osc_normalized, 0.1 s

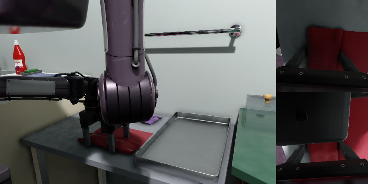R 368 -9 738, 1 0 -100, 100 -3 1, 89. L 372 102 737, 0 0 -100, 100 -3 0, 89. Base. Camera -218 -392 1104, 86 44 -25, 44 -90 -4

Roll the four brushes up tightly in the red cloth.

[-0.001, 0.001, 0.002, 0.000, 0.000, 0.000, -0.56, -0.002, -0.003, 0.001, 0.012, 0.007, 0.014, -0.56, 0.000, 0.000, 0.000]
